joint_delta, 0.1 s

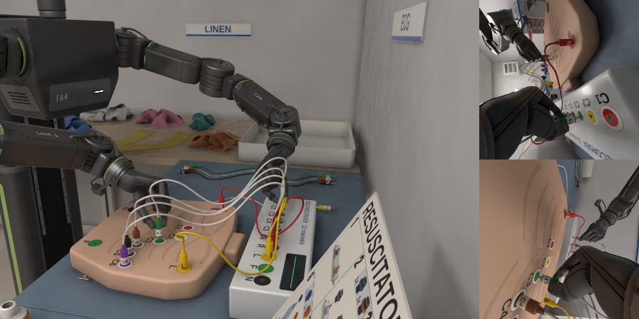R joints 70 52 -109 126 -5 -67 33, 491 -169 79, 63 -46 -63, 58 82 -2, 3, tips 14 27 104, 13 48 106, 6 37 56, -9 35 50, -18 34 45. L joints 76 17 -96 45 -31 48 31, 672 14 99, 64 -43 -64, 58 81 4, 2, tips 12 -30 104, 13 -50 106, 5 -38 56, -8 -35 49, -18 -34 45. Torso joints 729. Base. Camera 955 -721 431, -44 85 -30, 89 46 0

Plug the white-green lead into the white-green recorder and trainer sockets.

R500500500499501501500497t500507498i501492497m500500500r500500500l500500500 L499497500495500502499498t503489497i502513496m500500498r500499499l500500500 B500500500
